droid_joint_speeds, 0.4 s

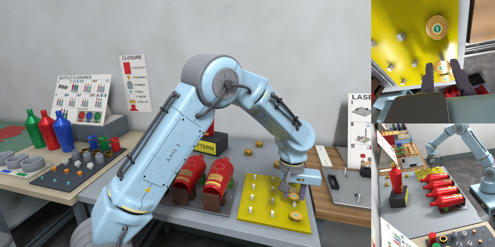R joints 47 35 3 97 -15 54 -57, 439 -375 43, 2 0 -100, -3 -100 0, 31. Torso joints 375. Base. Camera -189 -294 500, 88 33 -34, 32 -94 -8

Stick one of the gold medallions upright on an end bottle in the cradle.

[-0.32, -0.36, 0.04, 0.32, 0.05, -0.02, 0.34, 0.70, 0.000, 0.000, 0.000, 0.000]
